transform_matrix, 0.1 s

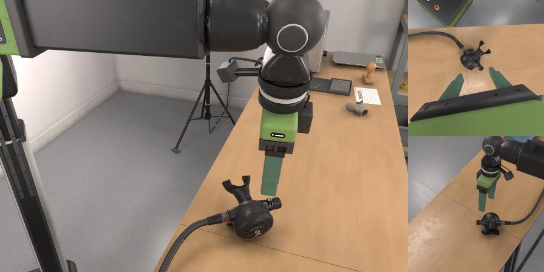R 440 606 165, -18 11 -98, -78 59 21, 72. Camera 825 302 525, -77 36 -52, 43 90 0
matrix: -0.601 -0.779 -0.176 0.440 -0.799 0.592 0.109 0.606 0.019 0.206 -0.978 0.165; gripper: 0.072

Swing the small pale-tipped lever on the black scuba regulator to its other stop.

done
